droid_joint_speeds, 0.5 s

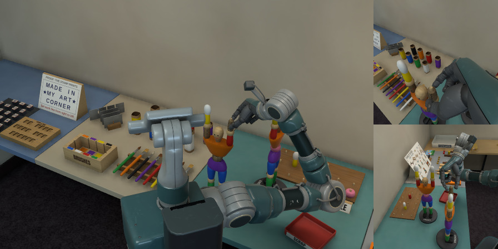R joints 17 69 44 132 91 -103 76, 366 -297 368, 29 57 -77, 89 -46 -1, 14, tips 15 27 124, 15 68 125, 7 44 74, -10 40 66, -22 39 59. Torso joints 574. Base. Camera -730 219 1187, 78 -26 -57, -32 -95 -1

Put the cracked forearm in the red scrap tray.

[-0.01, -0.01, -0.01, 0.02, -0.02, 0.01, 0.01, 0.95, 0.000, 0.008, 0.000, 0.000, -0.010, 0.000, 0.000, 0.000, 0.000, 0.000, 0.000, 0.000, 0.000, 0.000, 0.000, 0.000, 0.000, 0.000, 0.000]
